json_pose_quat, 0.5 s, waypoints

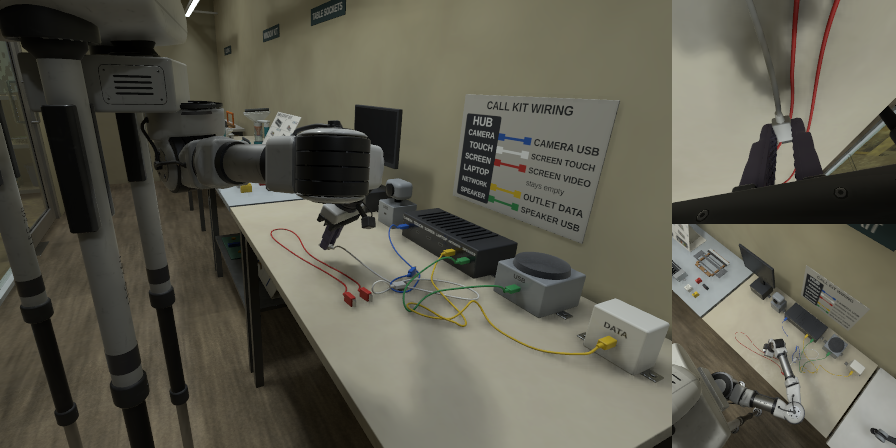R 529 99 56, -26 31 -91, -78 -63 0, 16. Base. Camera 331 -759 425, 23 91 -34, 97 -24 2
{"arm": {"position": [0.529, 0.099, 0.056], "rotation": [0.089, -0.883, 0.421, 0.187], "gripper": 0.016}, "base": [0.000, 0.000, 0.000]}

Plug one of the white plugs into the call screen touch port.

{"arm": {"position": [0.480, 0.261, 0.078], "rotation": [0.139, -0.730, 0.651, 0.156], "gripper": 0.000}}
